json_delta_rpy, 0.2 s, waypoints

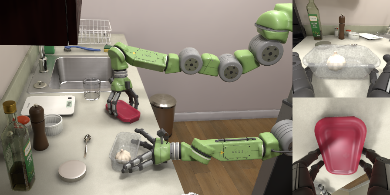R 623 -432 25, -1 25 -97, -97 -23 -5, 96, tips 18 -57 147, 18 56 147, -18 55 147, -18 -56 147. L 736 -146 39, 79 -59 -17, -60 -80 0, 126, tips 18 101 127, 18 -103 128, -18 -80 144, -18 82 143. Camera 1100 555 680, -45 -76 -47, -87 48 7

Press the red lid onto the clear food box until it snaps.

{"right": {"position": {"x": 0.2, "y": 0.0, "z": -0.2}, "grip": 0.61, "thumb": {"thumb_x": 0.0, "thumb_y": 28.0, "thumb_z": -0.8}, "index": {"index_x": 0.0, "index_y": -43.9, "index_z": -5.8}, "middle": {"middle_x": 0.0, "middle_y": -43.8, "middle_z": -5.8}, "ring": {"ring_x": 0.0, "ring_y": 45.2, "ring_z": -5.9}}, "left": {"position": {"x": 0.1, "y": 0.0, "z": -0.8}, "rotation": {"roll": -0.1, "pitch": 0.0, "yaw": 0.0}, "thumb": {"thumb_x": 0.0, "thumb_y": 0.6, "thumb_z": -0.6}, "index": {"index_x": 0.0, "index_y": 0.1, "index_z": 0.1}, "middle": {"middle_x": 0.0, "middle_y": 16.7, "middle_z": 6.4}, "ring": {"ring_x": 0.0, "ring_y": -14.8, "ring_z": 6.0}}}
